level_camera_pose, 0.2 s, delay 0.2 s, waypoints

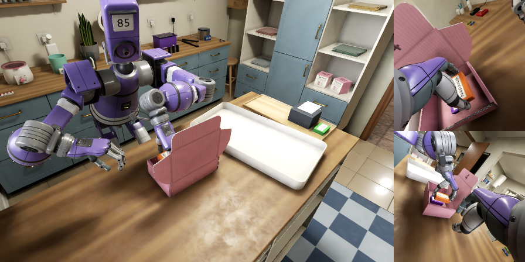R -247 523 520, 37 93 6, 91 -38 17, 30, tips 15 25 124, 21 69 125, 4 69 126, -12 70 121. L -91 592 620, 0 100 1, -62 -1 78, 75, tips 15 -2 124, 21 -92 126, 4 -92 125, -13 -92 122. Base. Camera 685, 2 60 80, 100 -3 0
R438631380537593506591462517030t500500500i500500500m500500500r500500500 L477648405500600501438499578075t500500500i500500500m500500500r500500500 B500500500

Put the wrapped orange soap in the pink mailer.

R438631380537593507591463517030m500501500r500501500 L478653404501600500439500579061t500484500i500509501m500505500r500502500
